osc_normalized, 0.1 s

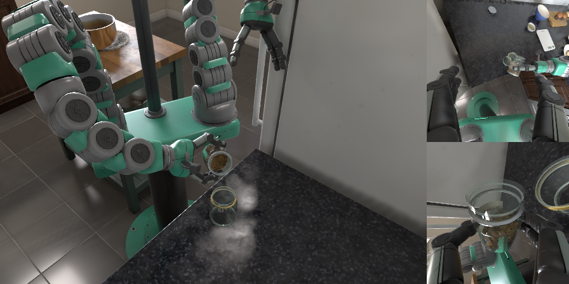R 469 27 1047, -4 90 -43, 37 -39 -84, 57, tips 0 -38 145, 12 34 146, -12 38 146. L 377 184 1246, 59 -24 -77, 1 -95 30, 126, tips 0 75 145, 12 -74 147, -12 -74 147. Camera 1040 -253 1663, -68 32 -66, 43 91 0

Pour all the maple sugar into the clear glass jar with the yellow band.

[0.000, 0.000, 0.000, 0.000, 0.000, 0.000, 0.33, 0.000, 0.000, 0.000, 0.000, 0.000, 0.000, 0.000, 0.000, 0.000, 0.000, 0.000, 0.000, 0.000, 0.000, 0.000, -1.00, 0.000, 0.000, 0.000, 0.000, 0.000, 0.000, 0.000, 0.000, 0.000]
